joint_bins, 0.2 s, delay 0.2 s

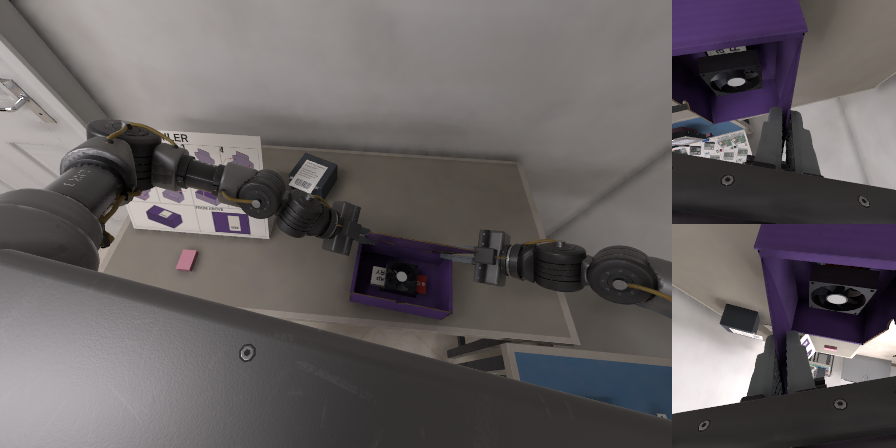R joints 58 58 -98 113 -16 -1 24, 442 -174 950, 24 75 -61, -92 -4 -40, 7. L joints 63 34 -105 114 -14 -25 36, 437 7 950, 25 -73 -64, 92 -3 39, 6. Torso joints 872. Base. Camera 114 16 1551, 49 12 -86, 24 -97 0

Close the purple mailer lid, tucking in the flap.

120 129 128 130 140 124 111 75 120 129 128 130 142 121 105 14 128 128 128 128
